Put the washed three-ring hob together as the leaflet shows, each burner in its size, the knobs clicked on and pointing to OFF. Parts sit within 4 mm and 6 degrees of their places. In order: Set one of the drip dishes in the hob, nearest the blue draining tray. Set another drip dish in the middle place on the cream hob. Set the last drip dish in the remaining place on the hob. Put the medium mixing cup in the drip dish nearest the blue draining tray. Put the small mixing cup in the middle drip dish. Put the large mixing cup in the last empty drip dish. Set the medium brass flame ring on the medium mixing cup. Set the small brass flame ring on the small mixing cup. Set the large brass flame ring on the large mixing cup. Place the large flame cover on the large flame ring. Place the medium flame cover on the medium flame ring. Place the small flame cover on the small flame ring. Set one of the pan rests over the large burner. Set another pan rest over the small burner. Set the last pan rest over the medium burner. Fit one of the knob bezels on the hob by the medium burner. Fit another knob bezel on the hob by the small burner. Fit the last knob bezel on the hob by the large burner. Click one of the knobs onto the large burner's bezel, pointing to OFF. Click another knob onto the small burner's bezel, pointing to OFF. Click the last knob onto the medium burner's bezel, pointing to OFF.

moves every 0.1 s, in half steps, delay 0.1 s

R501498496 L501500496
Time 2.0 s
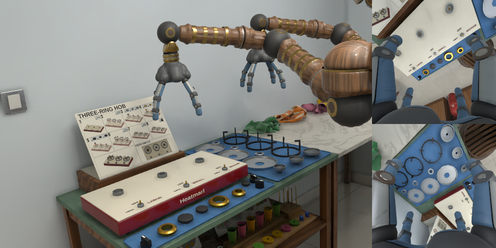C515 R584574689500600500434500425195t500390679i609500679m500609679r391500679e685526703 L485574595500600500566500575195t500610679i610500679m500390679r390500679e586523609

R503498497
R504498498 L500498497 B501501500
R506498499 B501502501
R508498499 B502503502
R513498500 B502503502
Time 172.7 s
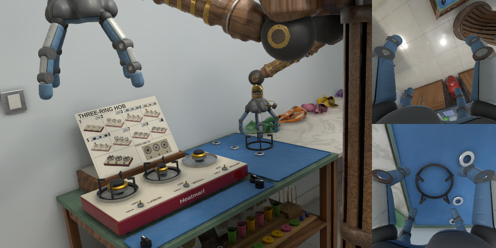C515 R585642728500600500400500510155t500413679i587499679m500588679r412500679e666522684 L453520431500600500551500586195t500610679i610500679m500390679r390500679e474465530

R498496496
R497496495
hold
hold
hold
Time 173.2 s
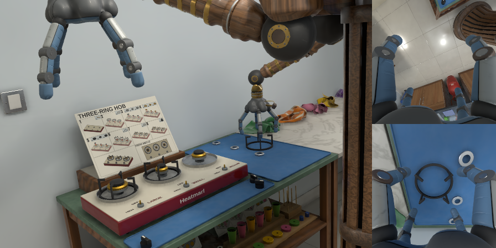C515 R584642727500600500400500510155t500413679i587499679m500588679r412500679e666522684 L453520431500600500551500586195t500610679i610500679m500390679r390500679e474465530

R500518500
R499538502t500503499i497501500m500497500r503500500
R497544500t500508499i492501500m500491500r508500500
R500536500t500504500i499500500m500499500r501500500
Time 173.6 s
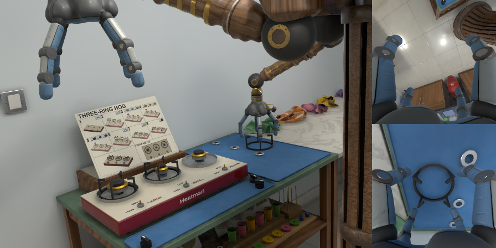C515 R584648728500600499400500510152t500414679i585500679m500586679r414500679e665525685 L453520431500600500551500586195t500610679i610500679m500390679r390500679e474465530

R501522498t500503500i494500500m500494500r506500500
Rt500507500i488500500m500489500r511500500
Rt500513500i479500500m500480500r520500500
Ri482500500
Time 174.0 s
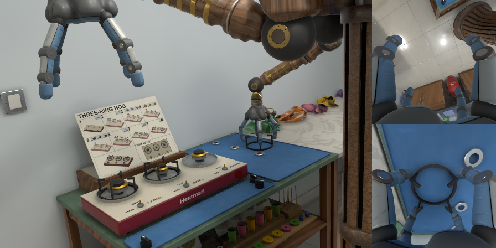C515 R584652728500600500400500510140t500419679i580500679m500579679r420500679e664529684 L453520431500600500551500586195t500610679i610500679m500390679r390500679e474465530

hold
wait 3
R493476489e497484503
R484456479e499472504
R464446462e491468508
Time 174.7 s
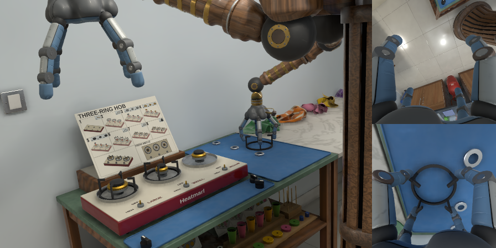C515 R583651727500600500400500510139t500420679i579500679m499578679r421500679e664528685 L453520431500600500551500586195t500610679i610500679m500390679r390500679e474465530

R444448442e477472512
R432454431e467478515
R429460429i483499500m501485500e462484515
R430466427e456486516
